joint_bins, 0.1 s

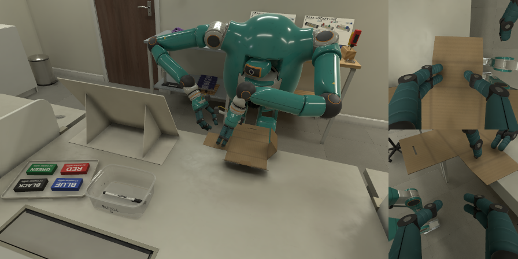R joints 4 80 -27 140 -126 27 -101, 289 -179 747, 31 64 -70, 90 -43 0, 40, tips 0 -29 146, 12 28 147, -12 28 146. L joints 83 23 -63 97 -117 83 -97, 422 -102 771, 2 -26 -97, -100 3 -3, 40, tips 0 29 146, 12 -28 147, -12 -28 147. Torso joints 414. Base. Camera 1223 -10 1345, -80 -22 -56, -29 96 4

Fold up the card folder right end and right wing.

122 119 132 124 122 122 132 80 128 128 128 128 128 128 128 128 128 128 128 128 128 128 128 128 78 128 128 128 128 128 128 128 128 128 128 128 128 128
